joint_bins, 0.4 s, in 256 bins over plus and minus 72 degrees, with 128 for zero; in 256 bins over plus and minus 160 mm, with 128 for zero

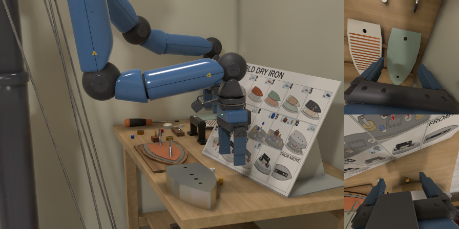R joints 14 -1 102 0 -101 -14, 421 -300 872, 0 0 -100, 0 -100 0, 94. L joints 17 34 48 0 -82 -17, 597 372 849, -1 -1 -100, -1 100 -1, 91. Torso joints 772. Base. Camera -77 -1615 1296, 25 94 -22, 97 -26 -3

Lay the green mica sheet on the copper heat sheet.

128 128 128 128 128 128 255 128 129 125 128 129 128 247 128 128 128 128
